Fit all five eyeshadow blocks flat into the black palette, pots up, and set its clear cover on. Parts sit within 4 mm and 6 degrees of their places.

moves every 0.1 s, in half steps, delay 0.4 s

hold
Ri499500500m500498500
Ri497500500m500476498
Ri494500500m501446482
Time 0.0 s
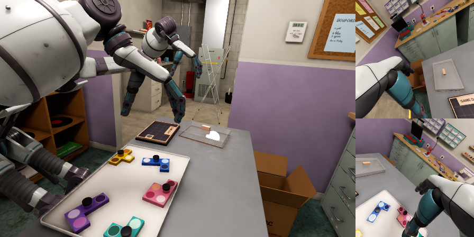C522 R483550359500600500600500495119t521486652i530630654m506630655e401546274 L511541492499600500400499505119t522514652i530370654m506370654e431538581

Ri493500499m502435454
Rm502454449
Rm502481465
hold
Rm500499492
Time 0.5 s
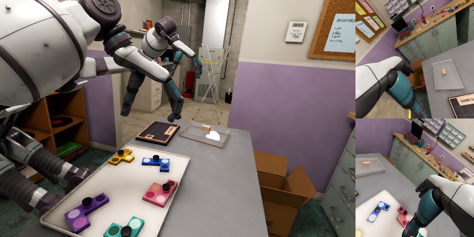C522 R483550359500600500600500495108t521486652i527630653m506600650e401546274 L511541492499600500400499505119t522514652i530370654m506370654e431538581

Ri499499500
R500506494500502500500t500503501i500496501
R497514486500508500500t500507501i500494500
R495530469500516500500t500510501i500493499
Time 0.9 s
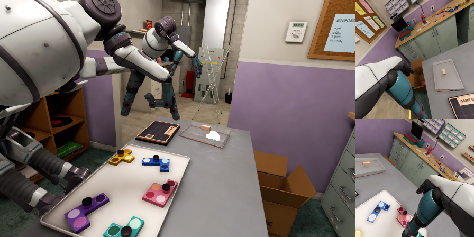C522 R483550359500600500600500495083t521486652i522626654m508554599e401546274 L511541492499600500400499505119t522514652i530370654m506370654e431538581

R492550452500526500500t500510501i500493499
R491566433500534500500t500510500i500492499
R488578422500540500500t500510500i500491500
R486584416500544500500t500510500i500490500
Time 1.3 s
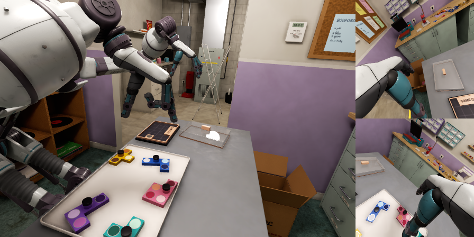C522 R483551358500600500600500492076t522490653i522619656m508554593e399546273 L511541492499600500400499505119t522514652i530370654m506370654e431538581

R486584416500544500500t500510500i500490500
R489584416500544500500t500510500i500490500
R489584416499544501500t500510500i500489500
R488578422499540501500t500510500i501490500
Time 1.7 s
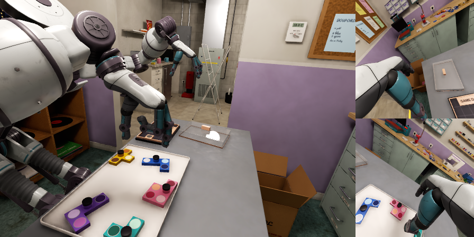C522 R481564344500600500595500469057t522503653i522608655m508554593e387548269 L511541492499600500400499505119t522514652i530370654m506370654e431538581

R488570431499536499500t500510500i500495500
R492552446499528499500t500504500i500499500
R495534466499518501500t500501499i500495499m500500499
R497518483499510501500i500498500
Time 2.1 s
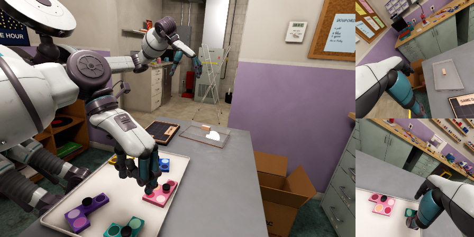C522 R478582326500600501579501439038t522516654i522595655m508554593e373549265 L511541492499600500400499505119t522514652i530370654m506370654e431538581

Rt500504500
R500500500t500503500i500499500
Rt500506499i500494499m500500498
R500500500t500501500i500499500m500500501
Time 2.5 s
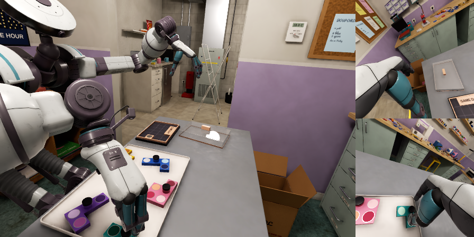C522 R476594314500600501565501424028t522523653i522589654m508554593e367549264 L511541492499600500400499505119t522514652i530370654m506370654e431538581

R500504500t500503501i500498501
R499512499i500497501
R497518497t500504500i501495500
R499522499t500506500i501493500
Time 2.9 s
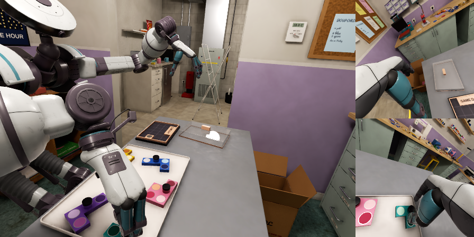C522 R476595313500600500564500423023t522527653i522587654m508554592e367549264 L511541492499600500400499505119t522514652i530370654m506370654e431538581

R500522500i501494500
R500516500t499505500i500494500
R500508500t499505500i500494500
R500504500t500505500i501494500
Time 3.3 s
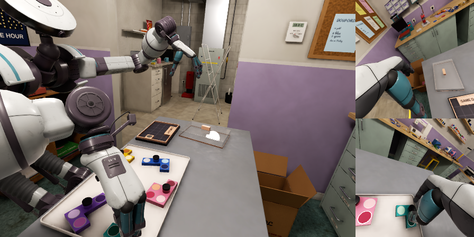C522 R476597313500600500564500423018t522530654i523583655m508554593e367549264 L511541492499600500400499505119t522514652i530370654m506370654e431538581

Rt501503499i501496499m500500499
Rt501506498i501493497m500500497
Rt501509497i501490496m500499496
Ri501491497m500500496
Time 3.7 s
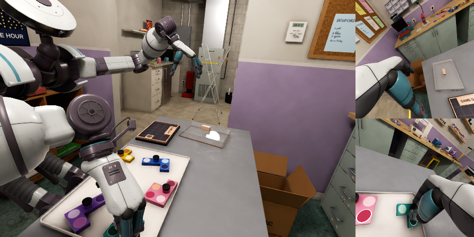C522 R476601313500600500564500423009t521536654i523577655m508554593e366550264 L511541492499600500400499505119t522514652i530370654m506370654e431538581

Rm500500496
Rm501500496
Rm501500496
hold
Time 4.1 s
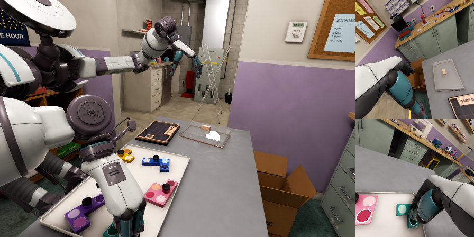C522 R476601313500600500564500423007t522536653i524575655m508554590e366550264 L511541492499600500400499505119t522514652i530370654m506370654e431538581

R500490500m500500496
R500474500
R503456509m500500496
R502444523e521496502
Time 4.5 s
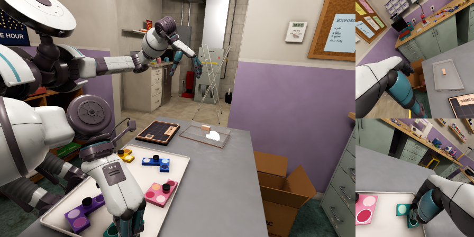C522 R476601313500600500564500423007t522536653i524575655m509554585e366550264 L511541492499600500400499505119t522514652i530370654m506370654e431538581

R505454548m500501498e547504508
R507472576500498500500
R513492605
R515498622500498500500
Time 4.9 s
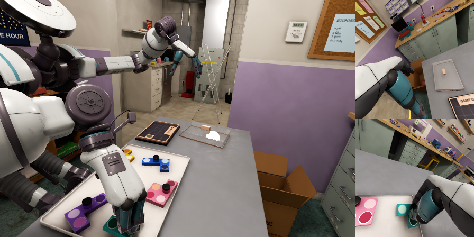C522 R476594314500600500564500423007t522536653i524575655m509554580e367549264 L511541492499600500400499505119t522514652i530370654m506370654e431538581

R512500622
R511500606499498501500
R508500595e593500541
R508500595500498500500e588460542
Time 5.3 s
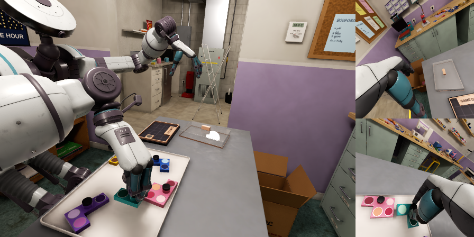C522 R478589332500600500565500424008t522536653i524575655m509555579e381553267 L511541492499600501400499504119t522514652i530370654m506370654e431538581

R508498598500498500500e590440547
R511500603e593438552
R514500615501498501500e602438571
R514498626e608438585
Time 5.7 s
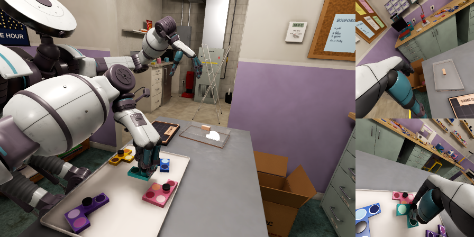C522 R480589355500600500565500424008t522536653i524575655m509555579e405559277 L511541492499600501400499505119t522514652i530370654m506370654e431538581

R514498632500496500500e605434596
R512500633e597416609
R512498633e586394617
R512498630503498500500e570382624
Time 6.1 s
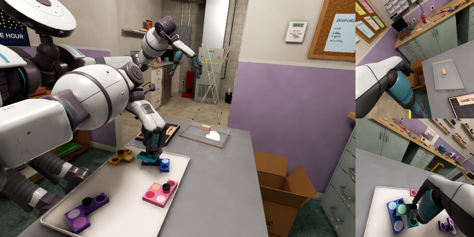C522 R483589379501600500566500425008t522536653i524575655m509555579e425546289 L511541492499600501400499504119t522514652i530370654m506370654e431538581

R511500618e550384621
R510504596e532398608
R506504567e516422579
R504504538e505448551
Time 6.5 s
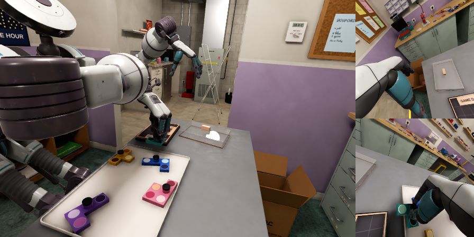C522 R486589408501600500568499426008t522536653i524575655m509555579e447528313 L511541492499600501400499504119t522514652i530370654m506370654e431538581

R503500517e500472523
R500498503500498500500e500496503
Re499500496
hold
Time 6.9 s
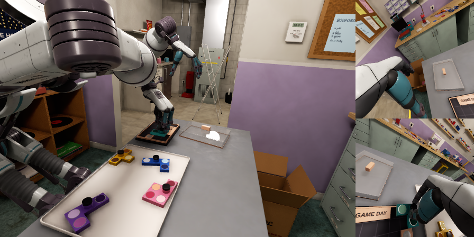C522 R488590427501600500568500427008t522536653i524575655m509555579e455506337 L511541492499600500400499504119t522514652i530370654m506370654e431538581

hold
hold
hold
R501510501
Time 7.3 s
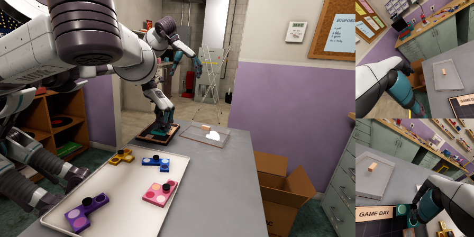C522 R488590428501600500569499427008t522536653i524575655m509555579e455503340 L511541492499600500400499505119t522514652i530370654m506370654e431538581

R503520503
R503524503501500501500
R503522500
R501518499
R500514500
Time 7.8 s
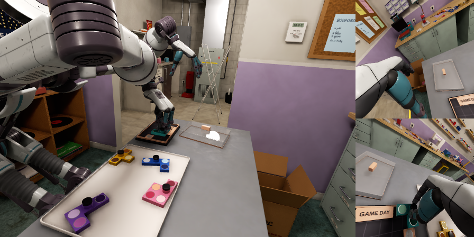C522 R488592428501600500569500427008t522536653i524575655m509555579e456504340 L511541492499600500400499505119t522514652i530370654m506370654e431538581

R499512501
R500512500
R501508499
R503506497
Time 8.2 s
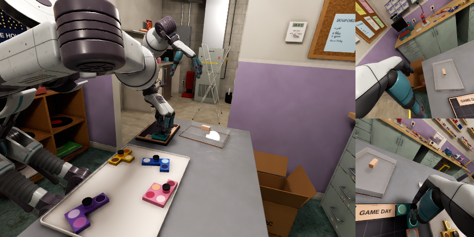C522 R489596428500600501569500427008t522536653i524575655m509555579e457506340 L511541492499600500400499505119t522514652i530370654m506370654e431538581

hold
R500502500
R500502500
hold
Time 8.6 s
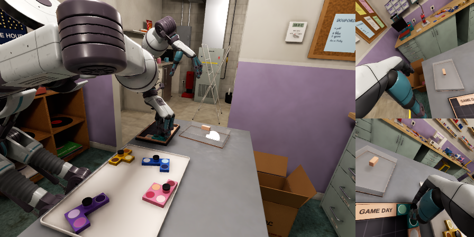C522 R489598428500600501569500427008t522537653i524575655m509555579e457508340 L511541492499600500400499505119t522514652i530370654m506370654e431538581

hold
Rt501507498i501494498m500501500
R500502500t500502500i500498500m500501500
Rt500499500i500501500m500499500
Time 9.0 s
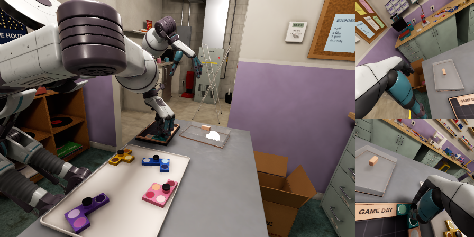C522 R489599428500600501569500427009t522536653i524575655m509556579e457508340 L511541492499600500400499505119t522514652i530370654m506370654e431538581

Rm500499500
Rt500499500i500501500
Rt500499500i500501500
R500496500t500497500i499503500
R500492500t500493500i499509500m500500502
R500484500t500492500i499510500m500500505
R499478499t500495500m499500507
R495476489500504500500t500499500m499500508
R488478473500510500500m500500507
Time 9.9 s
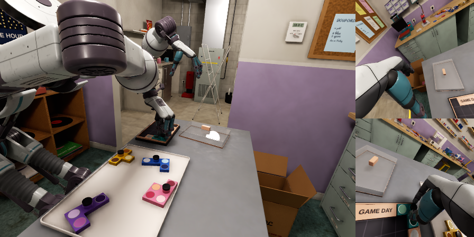C522 R489598428500600501569500427013t521533653i523579655m509555579e457508340 L511541492499600500400499505119t522514652i530370654m506370654e431538581

R478486449500516500500m500500503
R467494426500524500500m500500503e472492449
R459500406500530500500m500500503e464494434
R455500396499534501500
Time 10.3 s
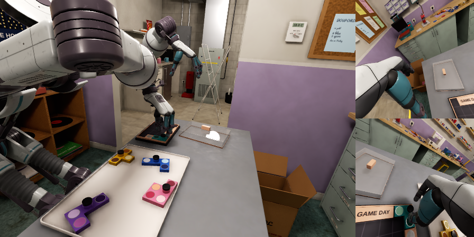C522 R488593425501600501566500425023t521527653i522588655m509554589e455506337 L511541492499600500400499505119t522514652i530370654m506370654e431538581

R452500390499536501500
R451502389499536501500
R451502389499536501500e439506417
R451500389497536503500
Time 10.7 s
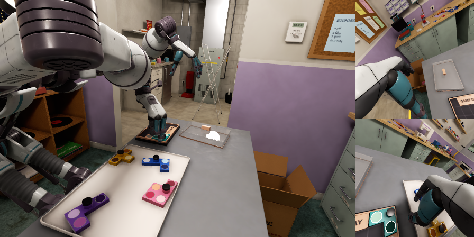C522 R481593409501600501552500415023t521527653i522588655m509554592e450505328 L511541492499600500400499505119t522514652i530370654m506370654e431538581

R451498392497536503500
R449500390499538501500e422518420
R451502389499538501500e415520421
R451500389497536503500e408526419
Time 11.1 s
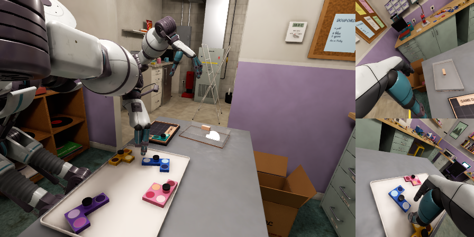C522 R470593385501600501528501404023t521527653i522588655m509554593e438507309 L511541492499600500400499505119t522514652i530370654m506370654e431538581

R452500390499536501500e402534425
R452502390499536501500e395532429
R456506400499532501500e402520445
R462508415499528501500e414516458
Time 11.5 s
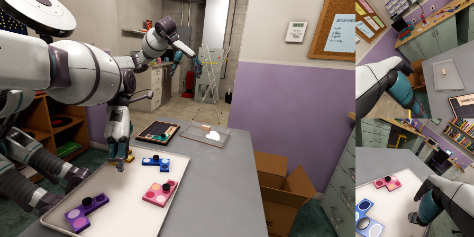C522 R459593362501600501501501400023t521527653i522588655m509554593e421511291 L511541492499600500400499505119t522514652i530370654m506370654e431538581

R473510440497520503500e444512474
R484510463497512503500e469502488
R495508483499506501500e487500496
hold
